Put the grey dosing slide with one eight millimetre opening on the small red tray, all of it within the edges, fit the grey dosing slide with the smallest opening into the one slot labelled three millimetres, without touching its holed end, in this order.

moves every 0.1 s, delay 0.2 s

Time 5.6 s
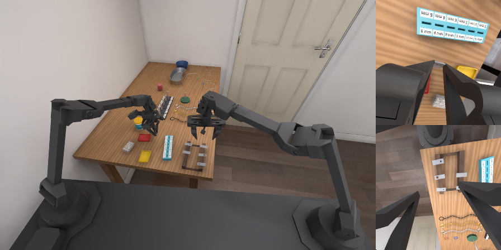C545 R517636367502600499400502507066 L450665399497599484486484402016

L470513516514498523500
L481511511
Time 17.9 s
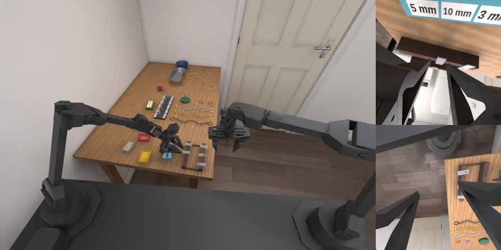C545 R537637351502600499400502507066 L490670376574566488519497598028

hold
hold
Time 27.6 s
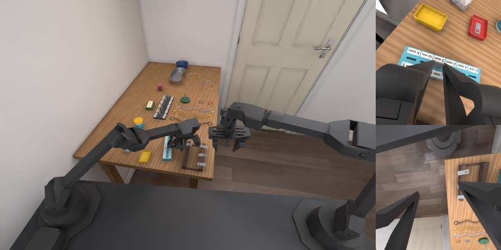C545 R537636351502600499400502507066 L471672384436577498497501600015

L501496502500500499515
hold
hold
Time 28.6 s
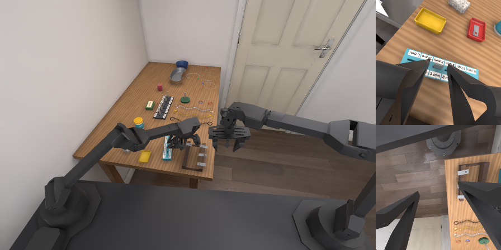C545 R537636351502600499400502507066 L472667384435576497497502600030

L515455500
L510473499501500498500
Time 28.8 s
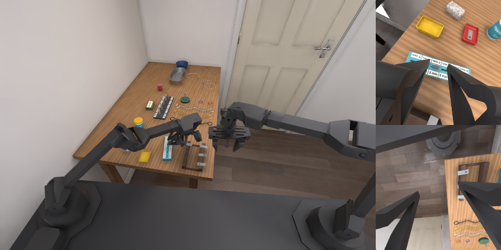C545 R537636351502600499400502507066 L473660384436577498498501600030

hold
hold
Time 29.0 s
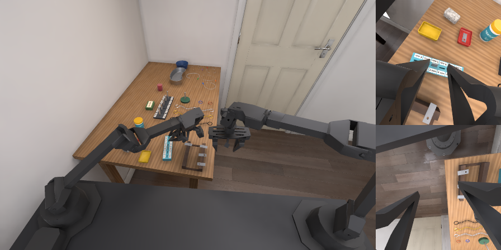C545 R537636351502600499400502507066 L475655384436577498498501600030

hold
hold
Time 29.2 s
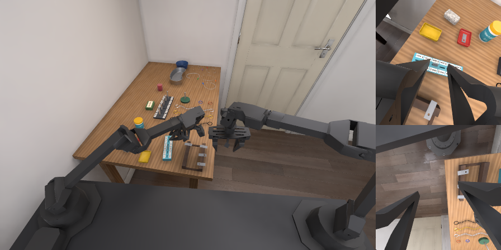C545 R537636351502600499400502507066 L475655384436577498498501600030

L502493501
hold
hold
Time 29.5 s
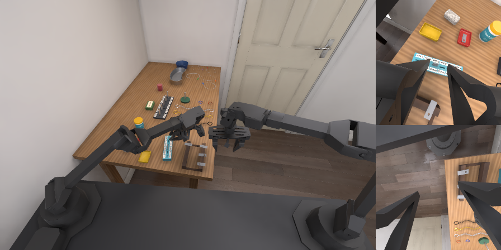C545 R537636351502600499400502507066 L475655384436577498498501600030

hold
hold
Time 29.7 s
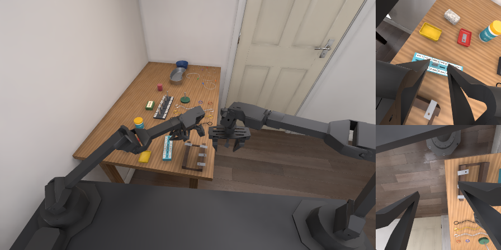C545 R537636351502600499400502507066 L476655384436577498498501600030

hold
hold
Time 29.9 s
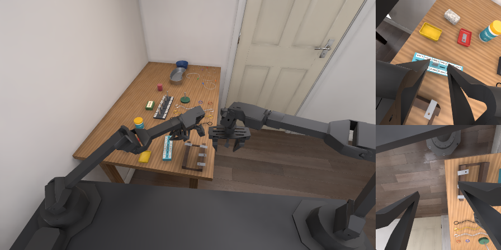C545 R537636351502600499400502507066 L476655384436577498498501600030

hold
hold
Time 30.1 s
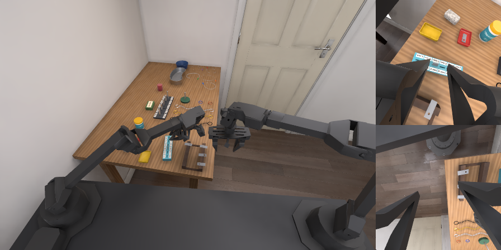C545 R537636351502600499400502507066 L476655384436577498498501600030

hold
hold
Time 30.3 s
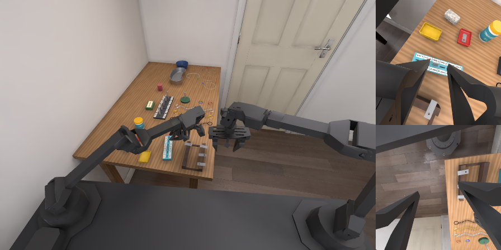C545 R537636351502600499400502507066 L476655384436577498498501600030

hold
hold
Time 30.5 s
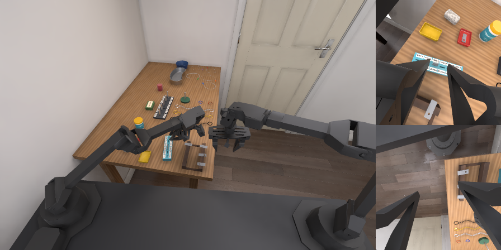C545 R537636351502600499400502507066 L476655384436577498498501600030

done
